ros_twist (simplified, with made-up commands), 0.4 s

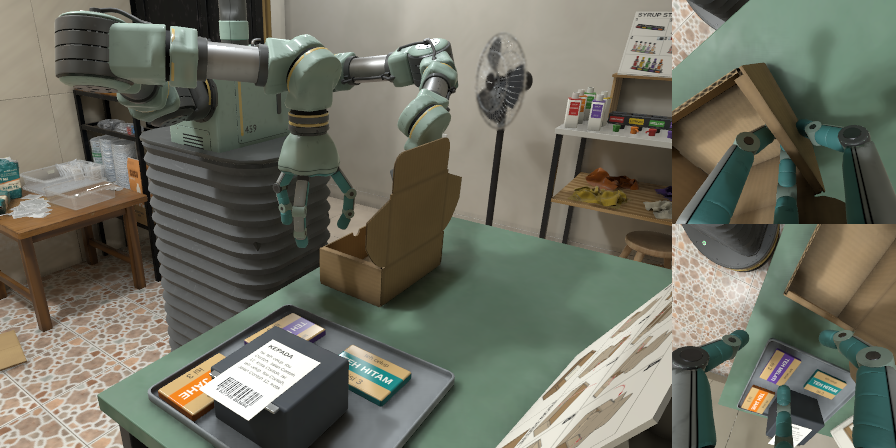R 468 -273 142, 0 1 -100, 100 -7 0, 89, tips 0 -53 147, 45 26 147, -46 26 147. L 523 -26 37, 0 -3 -100, 2 100 -3, 7, tips 0 23 144, 6 3 147, -4 3 147. Base. Camera 958 -859 454, -56 74 -38, 80 60 1

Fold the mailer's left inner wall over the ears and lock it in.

right_twist: {linear: {x: 0.001, y: 0.001, z: 0.000}, angular: {x: 0.00, y: 0.00, z: 0.00}}
right_gripper: {position: 0.090}
right_thumb: {thumb_x: 0.000, thumb_y: 0.000, thumb_z: 0.000}
right_index: {index_x: 0.000, index_y: 0.000, index_z: 0.000}
right_middle: {middle_x: 0.000, middle_y: 0.000, middle_z: 0.000}
left_twist: {linear: {x: 0.000, y: 0.000, z: 0.000}, angular: {x: 0.01, y: 0.00, z: 0.01}}
left_gripper: {position: 0.028}
left_thumb: {thumb_x: 0.000, thumb_y: 0.000, thumb_z: 0.000}
left_index: {index_x: 0.000, index_y: 0.000, index_z: 0.000}
left_middle: {middle_x: 0.000, middle_y: 0.000, middle_z: 0.000}
cmd_vel: {linear: {x: 0.000, y: 0.000}, angular: {z: 0.000}}
